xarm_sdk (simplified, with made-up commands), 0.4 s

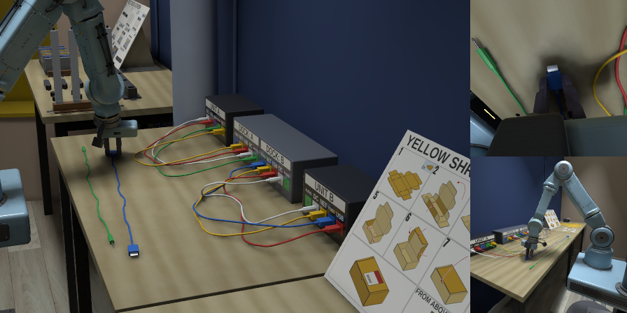R 421 185 14, 6 25 -97, 97 -24 0, 19. Base. Camera 125 -1620 608, 32 89 -32, 94 -34 0
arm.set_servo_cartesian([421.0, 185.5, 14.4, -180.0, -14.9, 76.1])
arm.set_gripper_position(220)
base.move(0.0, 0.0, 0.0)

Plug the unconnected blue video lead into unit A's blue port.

arm.set_servo_cartesian([423.8, 186.2, 40.5, -180.0, -14.9, 74.1])
arm.set_gripper_position(0)
base.move(0.1, 0.1, 0.0)
